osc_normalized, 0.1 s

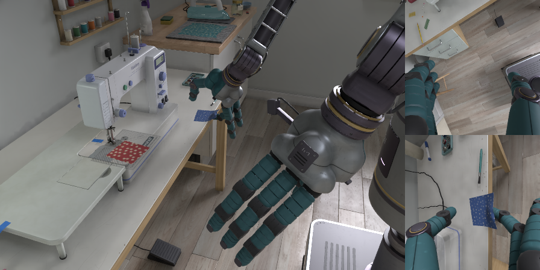R 825 -227 788, 55 -35 -76, -81 0 -59, 92, tips 0 -62 232, 37 162 209, 0 59 234, -37 164 206. L 446 505 987, 38 0 -92, -43 -88 -18, 202, tips 0 120 232, 37 -117 235, 0 -116 235, -37 -117 234. Camera 408 1013 1472, 28 -80 -53, -95 -33 0

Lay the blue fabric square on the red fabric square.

[-0.010, 0.001, 0.001, 0.000, 0.000, 0.000, 0.18, 0.000, 0.014, 0.000, 0.000, -0.007, 0.004, 0.000, -0.017, 0.000, 0.000, 0.000, 0.000, 0.000, 0.000, 0.000, 0.000, 0.000, 0.000, -1.00, 0.000, 0.000, 0.000, 0.000, 0.000, 0.000, 0.000, 0.000, 0.000, 0.000, 0.000, 0.000]
